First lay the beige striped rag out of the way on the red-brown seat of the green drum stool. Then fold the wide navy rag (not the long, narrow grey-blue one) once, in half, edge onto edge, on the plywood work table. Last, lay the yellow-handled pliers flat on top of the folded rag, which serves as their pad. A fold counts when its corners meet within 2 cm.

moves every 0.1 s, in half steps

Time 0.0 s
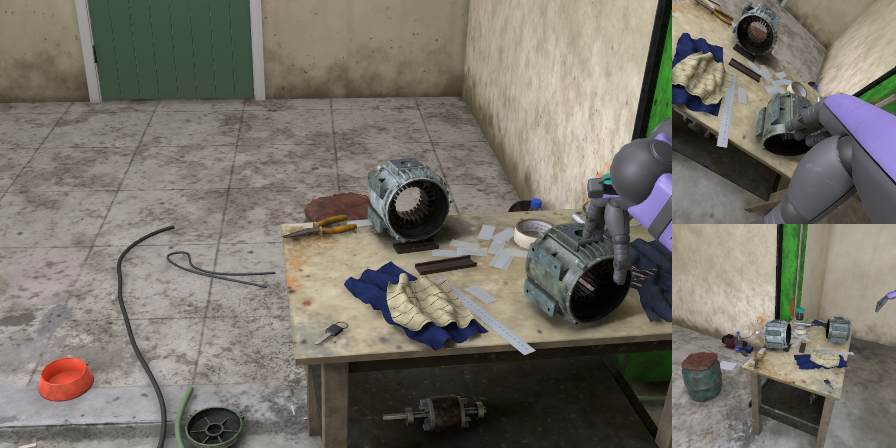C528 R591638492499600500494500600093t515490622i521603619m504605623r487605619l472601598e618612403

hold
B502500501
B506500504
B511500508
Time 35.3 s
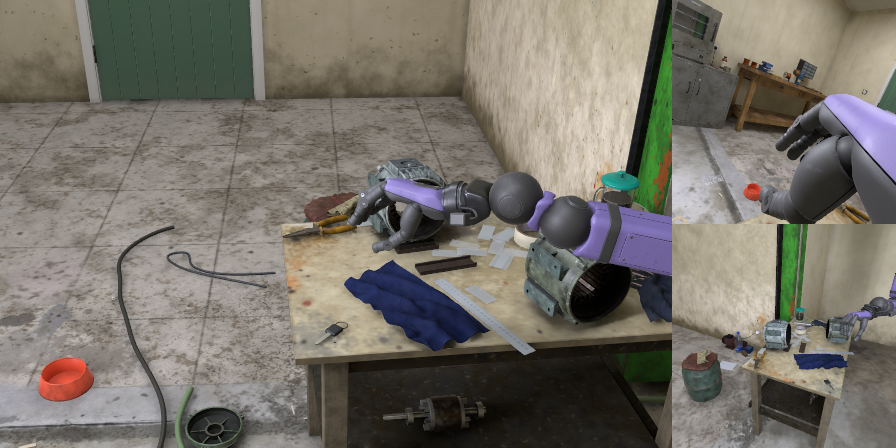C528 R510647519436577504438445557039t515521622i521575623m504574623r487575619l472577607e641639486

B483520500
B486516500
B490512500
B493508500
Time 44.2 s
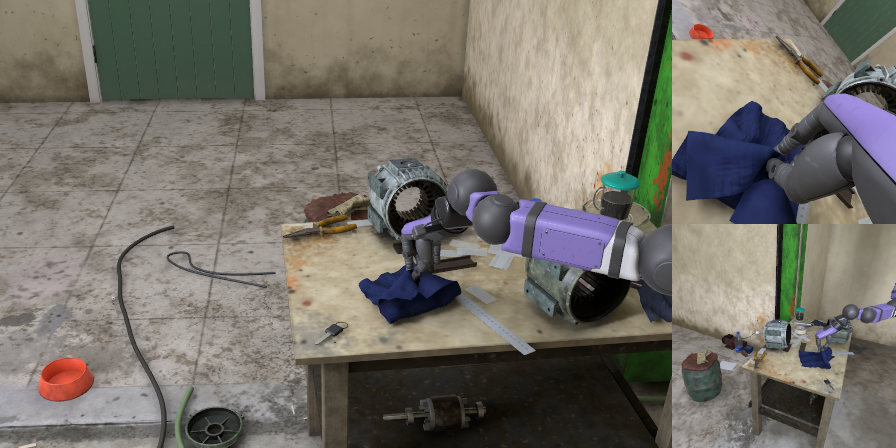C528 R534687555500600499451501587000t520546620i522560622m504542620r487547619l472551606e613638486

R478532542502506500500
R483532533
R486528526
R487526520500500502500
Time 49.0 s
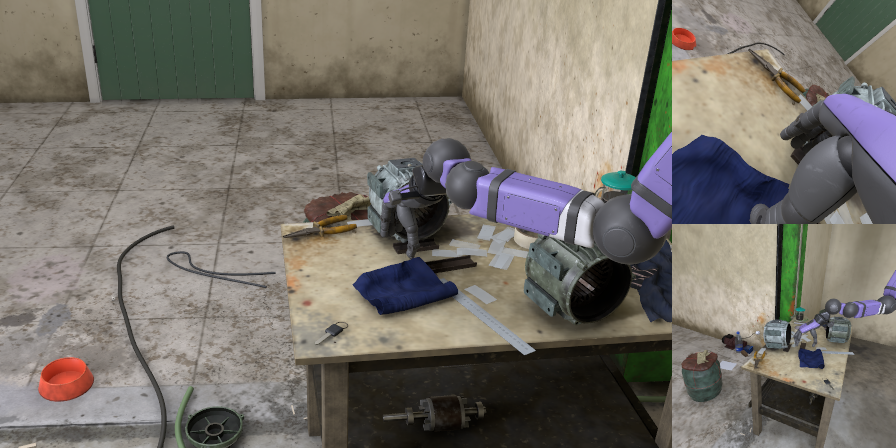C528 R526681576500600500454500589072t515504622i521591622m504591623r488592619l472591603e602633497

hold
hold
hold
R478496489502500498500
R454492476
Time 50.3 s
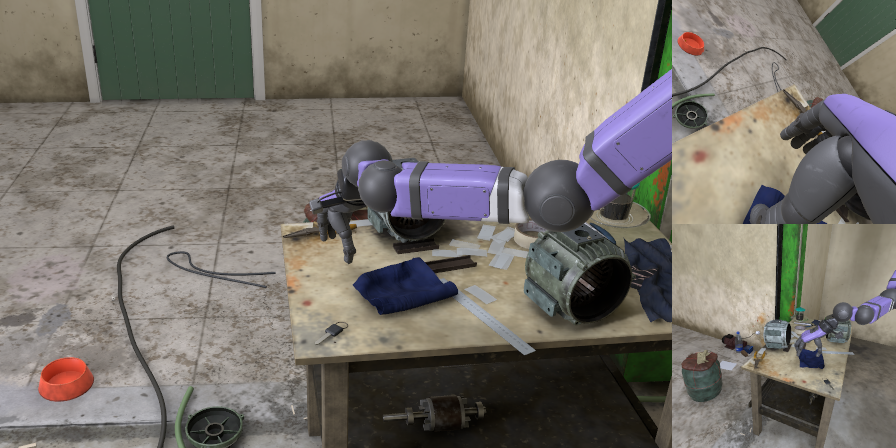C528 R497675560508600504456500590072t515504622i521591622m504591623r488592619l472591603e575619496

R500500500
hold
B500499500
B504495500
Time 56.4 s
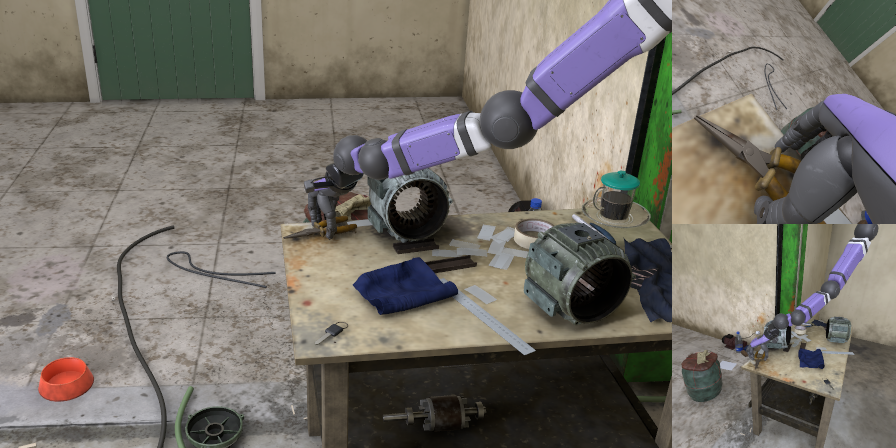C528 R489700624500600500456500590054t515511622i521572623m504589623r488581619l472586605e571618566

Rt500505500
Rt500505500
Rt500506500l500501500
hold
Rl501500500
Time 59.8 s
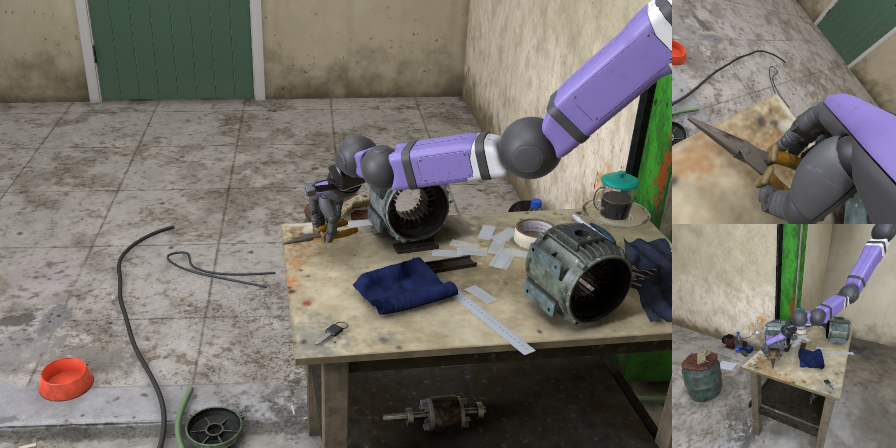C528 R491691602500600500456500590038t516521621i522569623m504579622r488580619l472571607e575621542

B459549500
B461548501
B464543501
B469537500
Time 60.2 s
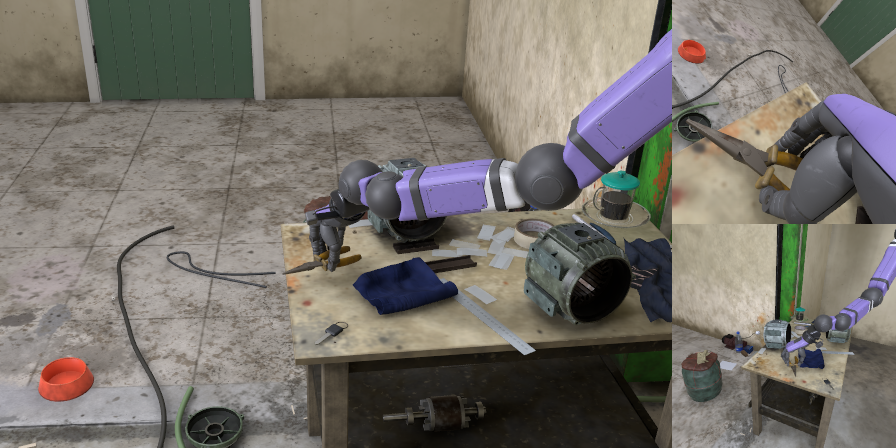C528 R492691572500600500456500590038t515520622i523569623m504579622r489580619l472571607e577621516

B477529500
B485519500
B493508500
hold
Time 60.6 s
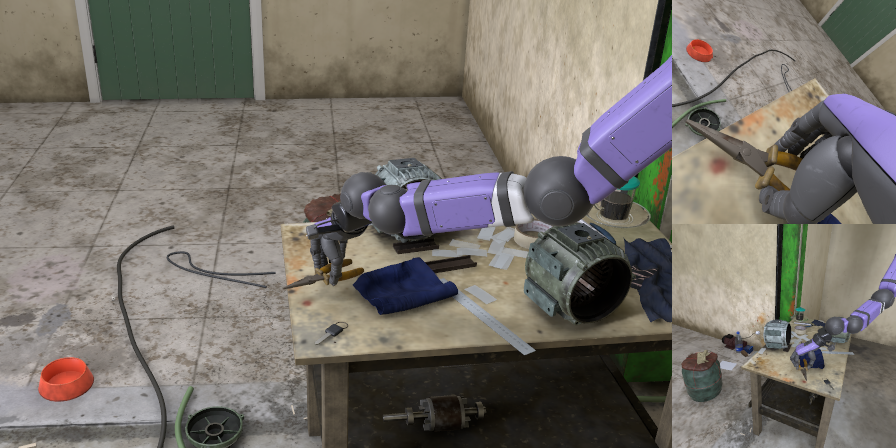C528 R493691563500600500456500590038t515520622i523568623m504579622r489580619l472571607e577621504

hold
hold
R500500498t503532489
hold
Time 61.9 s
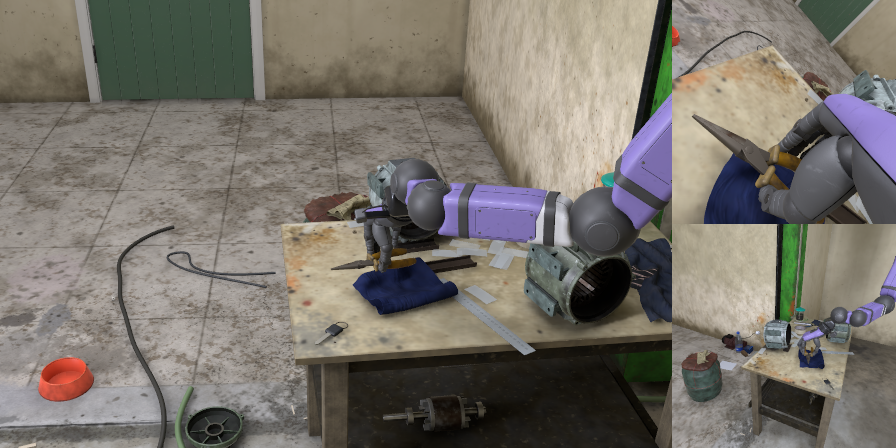C528 R519686567499600500470500595038t516521622i519570623m504578622r488578619l472571607e595632500

R577522505500518498500
R543538502
R514546502500504500500
R500542502
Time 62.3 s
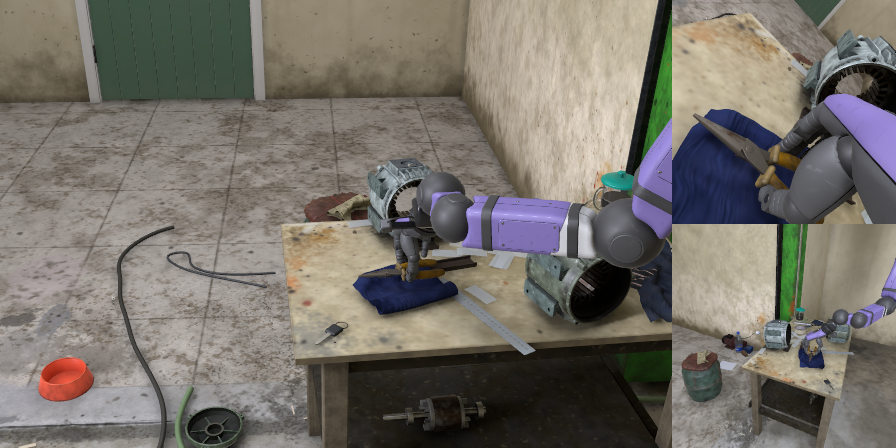C528 R530693567500600500478500597038t516521622i519570623m504578622r488578619l472571607e602635498

R498532500
R498526498
R500524500t503535487i501474494m500492499r500496500l500497500
R500514500
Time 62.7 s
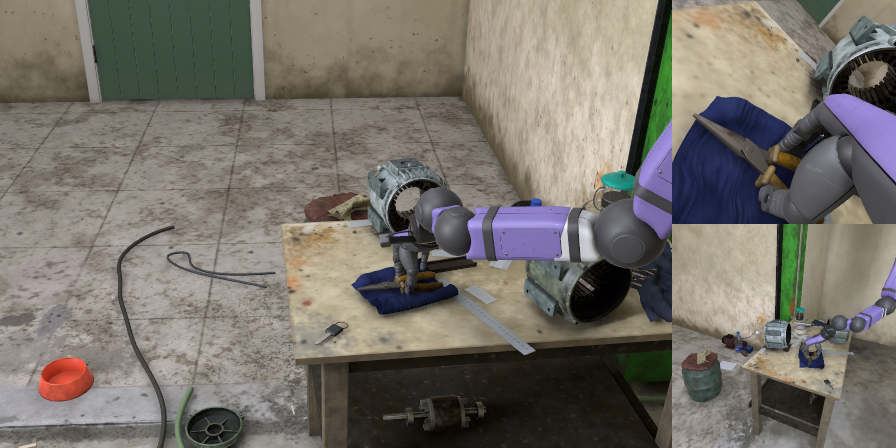C528 R529699567500600500478500597038t516521622i519570623m504578622r488578619l472571607e602635498

R500504500
Rt503537486i500474493m500492498l500498500
hold
Rt503536486i499478494
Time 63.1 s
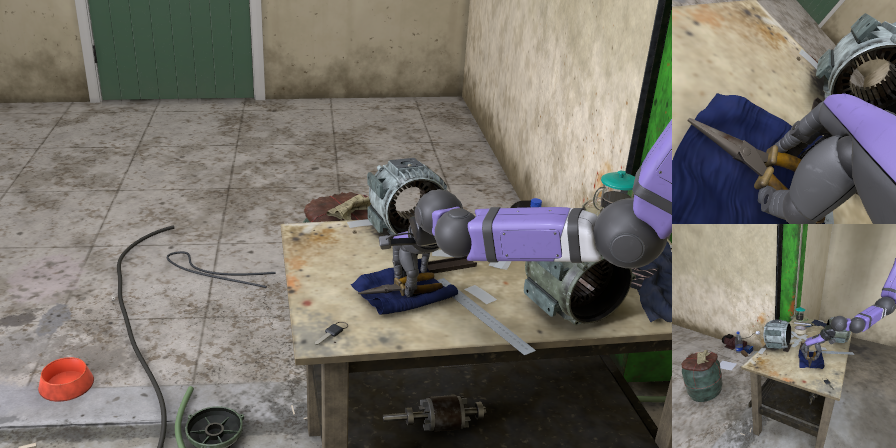C528 R529700567500600500478500598037t516520622i522568624m505576622r489578619l472567607e602635498

Rt502527492i498485497m499497499r499499500l500504500
Rt500505499i499505500m499506500r499506500l500512499
Rt500489500i500516500m499511501r499509500l499517498
Rt500486500i501518499m499511500r500509500l501514498
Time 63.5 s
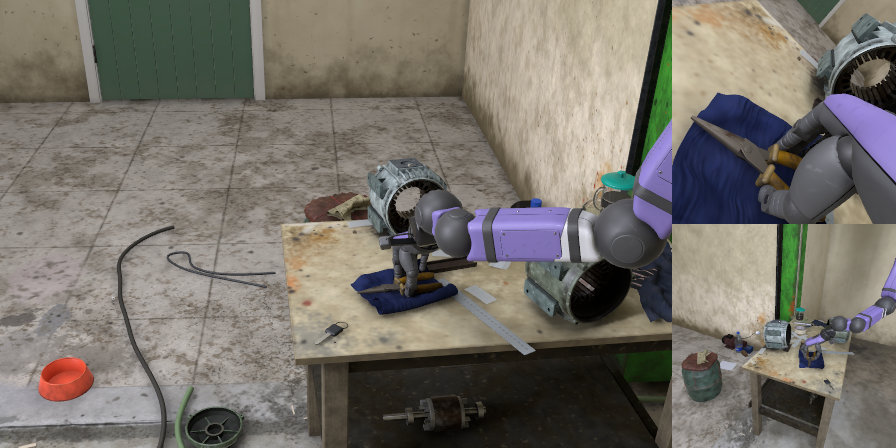C528 R529700567500600500478500598044t516520622i521575624m504582623r488583619l472578607e603635498

Rt499484499i500516498m500508500r500506500l501509498
Rt499490499i500507499m500503500l500506498
Ri500501500
Rt500498500r500498500l499500500
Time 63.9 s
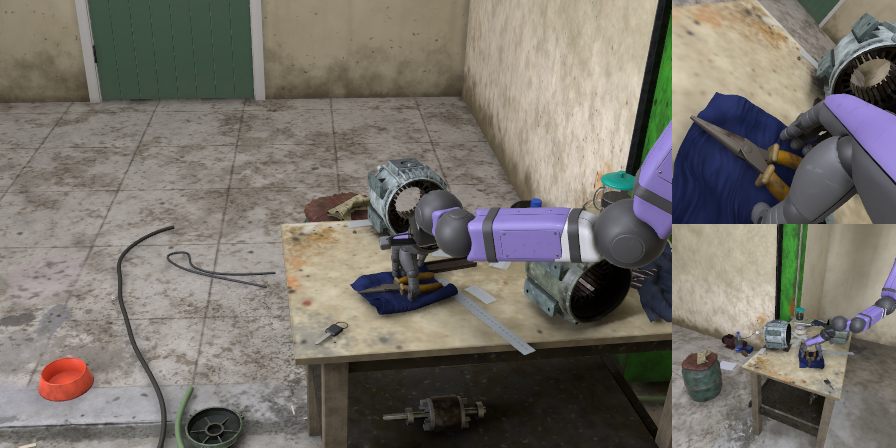C528 R529700567500600500478500598069t515505621i521590623m504589623r488589619l472588605e603635498

Rt501507501i500496501m500498500r500495500l500496501
Rt501515500i500492501m500496500
Rt501520499i500490501m500494500
R500498500t500513498m500495499r500497500l500498501
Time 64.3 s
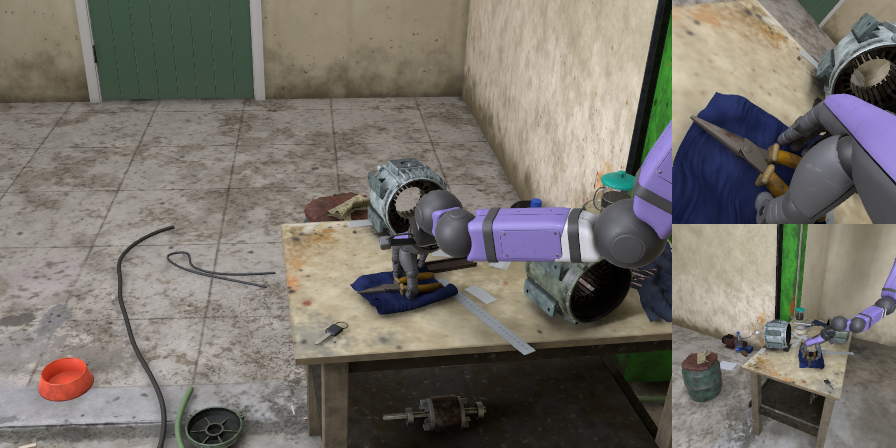C528 R529700567500600500478500598056t516514622i521583623m504586623r488585619l472585605e603635498

R500482500t500503500i500497500m500497500r500496500l500497501
R500462500t499485501i500509499m500505500r500505500l500505499
R498444502t499483501i500510499
R503436504t500488500
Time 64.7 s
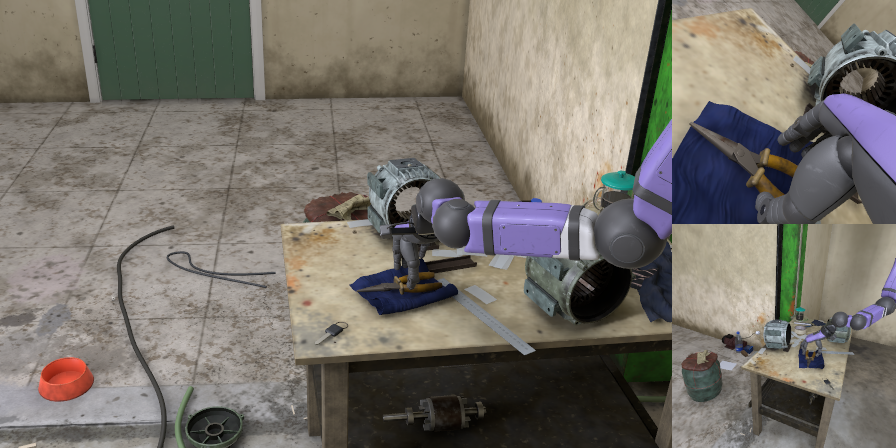C528 R530693567500600500478500598060t515511622i521586623m504587623r488587619l472587605e602635498

R521428509
R545428516t500499500
R572444526
R590462534
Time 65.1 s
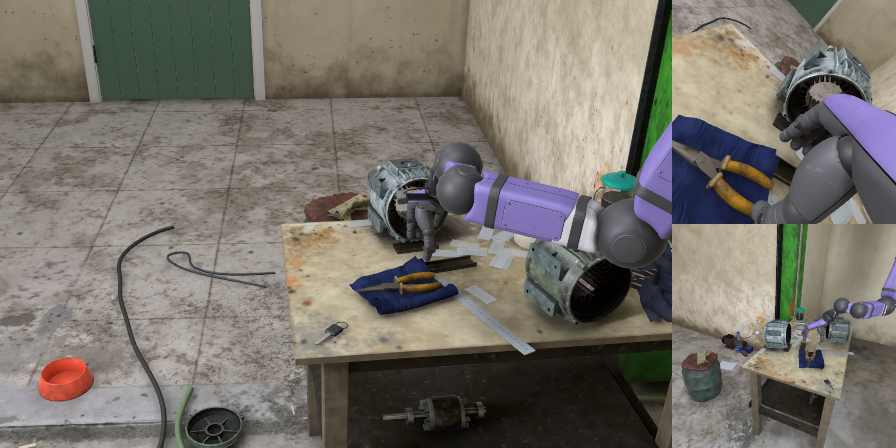C528 R538678571499600500478500597067t515507622i521588623m504588623r488589619l472589604e604635498

R598474537
R592476533
R570480526
R549486519
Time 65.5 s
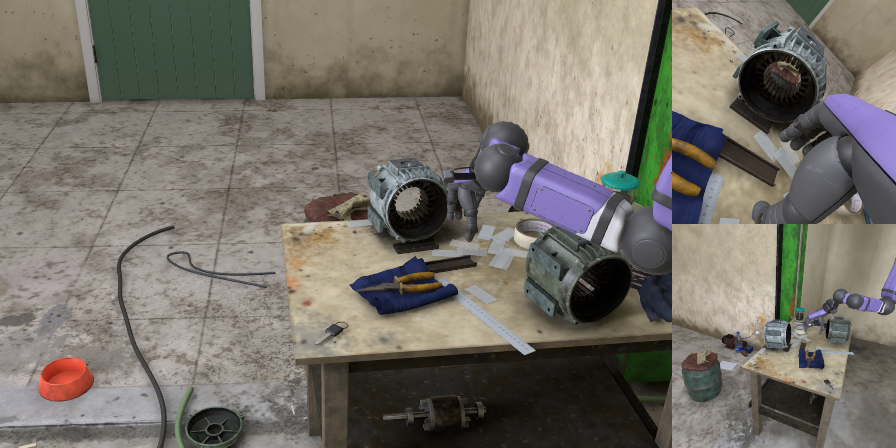C528 R555674577499600500478500597067t515507622i521588623m504588623r488589619l472589604e613638498

R524494511
hold
hold
hold
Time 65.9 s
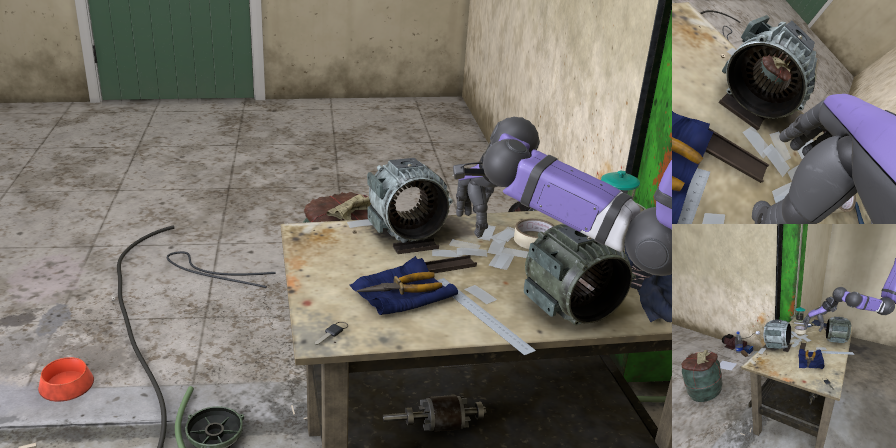C528 R560672579500600500478500597067t515507622i521588623m504588623r488589619l472589604e614638498

hold
R500500500
hold
hold
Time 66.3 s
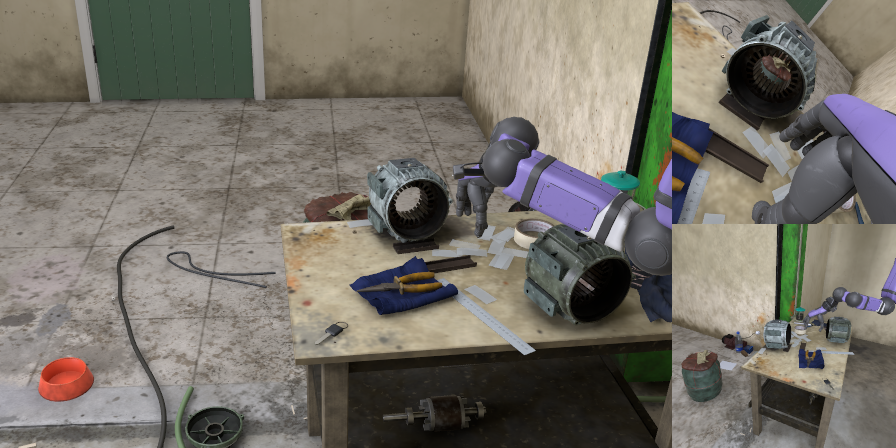C528 R560672579500600500478500597067t515507622i521588623m504588623r488589619l472589604e614638498

hold
hold
hold
hold
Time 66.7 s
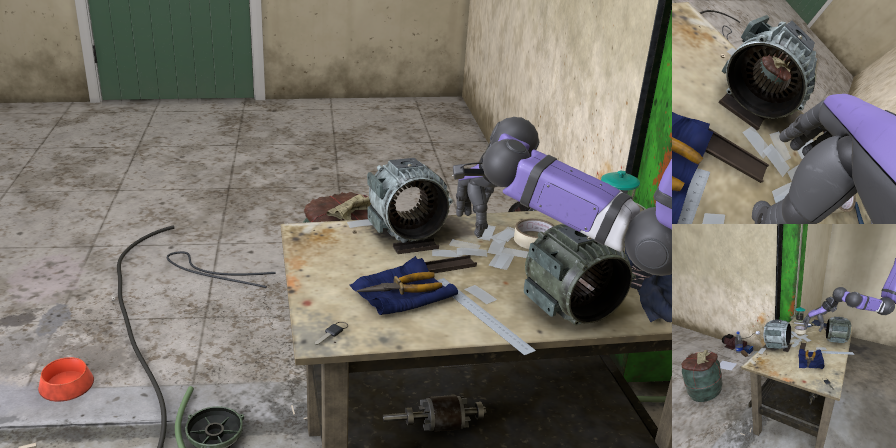C528 R560672579500600500478500597067t515507622i521588623m504588623r488589619l472589604e614638498

done
